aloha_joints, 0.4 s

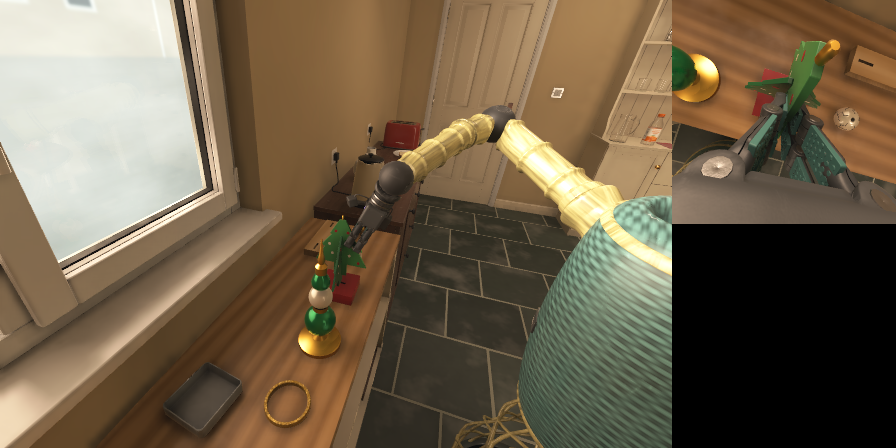R joints 115 37 73 123 84 67 67, 664 -14 187, 37 15 -92, 34 -94 -1, 5. Torso joints 524. Camera 264 637 665, 51 -71 -48, -80 -60 4
[2.009, 0.649, 1.270, 2.143, 1.472, 1.174, 1.178, 0.05, 0.524]

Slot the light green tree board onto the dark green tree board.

[1.968, 0.646, 1.246, 2.155, 1.408, 1.153, 1.209, 0.00, 0.523]
